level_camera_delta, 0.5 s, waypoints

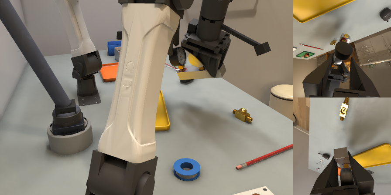R 173 224 663, -7 92 39, -54 29 -79, 32. L 61 170 711, 65 75 -6, 39 -27 88, 49. Camera 351, -2 41 91, 100 4 0

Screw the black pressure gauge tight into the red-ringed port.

R500500500500500500490 L503500497456395485500
